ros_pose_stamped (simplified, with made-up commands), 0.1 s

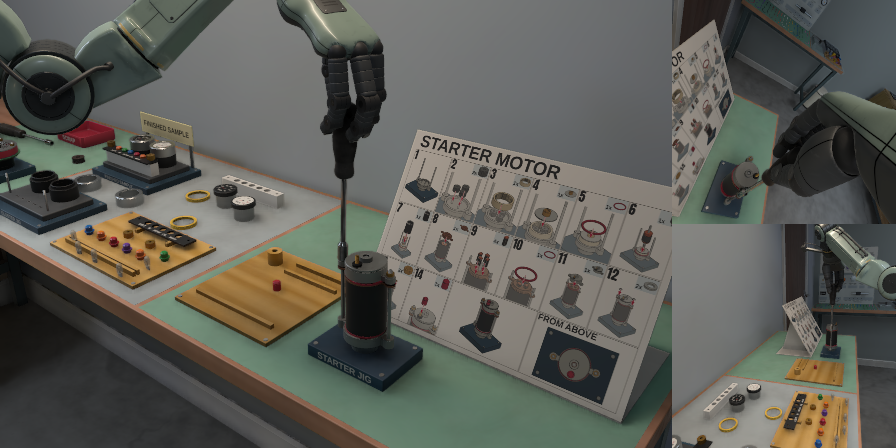R 682 147 330, 0 0 -100, 67 -74 0, 15, tips 19 49 148, 29 78 151, 5 88 150, -16 64 143. Base. Camera 764 -689 580, -10 90 -42, 99 11 -1
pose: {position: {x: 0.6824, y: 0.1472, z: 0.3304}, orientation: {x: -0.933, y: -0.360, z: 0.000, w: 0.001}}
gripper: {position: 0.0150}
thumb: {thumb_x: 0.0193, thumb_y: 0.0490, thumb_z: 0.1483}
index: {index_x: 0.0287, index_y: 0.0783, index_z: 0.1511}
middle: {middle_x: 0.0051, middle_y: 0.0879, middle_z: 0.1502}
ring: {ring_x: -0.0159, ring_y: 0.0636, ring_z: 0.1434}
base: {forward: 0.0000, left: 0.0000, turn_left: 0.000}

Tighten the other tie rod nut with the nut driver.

pose: {position: {x: 0.6825, y: 0.1472, z: 0.3307}, orientation: {x: -0.932, y: -0.362, z: 0.001, w: 0.001}}
gripper: {position: 0.0005}
thumb: {thumb_x: 0.0198, thumb_y: 0.0580, thumb_z: 0.1445}
index: {index_x: 0.0285, index_y: 0.0765, index_z: 0.1505}
middle: {middle_x: 0.0055, middle_y: 0.0807, middle_z: 0.1483}
ring: {ring_x: -0.0163, ring_y: 0.0634, ring_z: 0.1433}
base: {forward: 0.0001, left: 0.0000, turn_left: -0.001}
